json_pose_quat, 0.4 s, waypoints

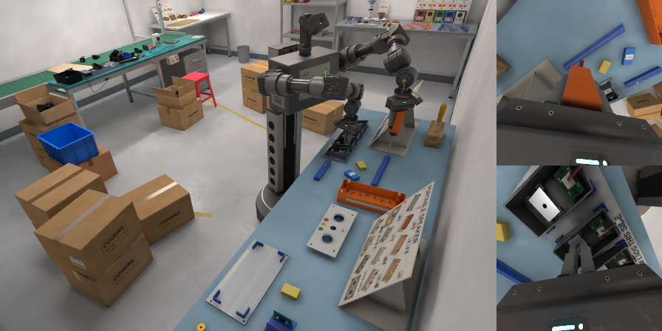R 371 38 48, 0 0 -100, -100 3 0, 8. L 595 72 245, 0 -1 -100, -39 -92 1, 42. Base. Camera 1306 -1150 931, -70 42 -57, 55 83 -6
{"right": {"position": [0.371, 0.038, 0.048], "rotation": [0.000, 0.698, -0.716, 0.000], "gripper": 0.008}, "left": {"position": [0.595, 0.072, 0.245], "rotation": [0.003, 0.979, -0.202, 0.000], "gripper": 0.042}, "base": [0.000, 0.000, 0.000]}

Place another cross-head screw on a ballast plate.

{"right": {"position": [0.371, 0.038, 0.051], "rotation": [0.000, 0.698, -0.716, -0.001], "gripper": 0.020}, "left": {"position": [0.595, 0.071, 0.246], "gripper": 0.032}}
